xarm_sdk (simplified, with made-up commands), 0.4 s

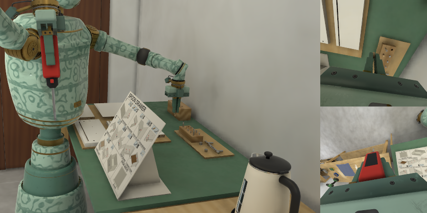R 438 -589 476, 23 -18 -96, -54 79 -28, 42. L 538 267 133, 0 0 -100, 77 64 0, 6. Base. Camera 1001 -1363 644, -30 91 -28, 94 34 7
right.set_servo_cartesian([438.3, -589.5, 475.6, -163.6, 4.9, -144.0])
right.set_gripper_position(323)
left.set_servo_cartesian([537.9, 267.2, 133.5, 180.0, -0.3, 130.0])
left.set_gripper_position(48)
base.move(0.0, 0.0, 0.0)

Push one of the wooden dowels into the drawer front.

right.set_servo_cartesian([440.4, -589.5, 494.7, -163.6, 4.9, -144.0])
right.set_gripper_position(246)
left.set_servo_cartesian([538.0, 266.8, 150.5, 180.0, -0.4, 130.0])
left.set_gripper_position(3)
base.move(-0.1, 0.0, 0.0)
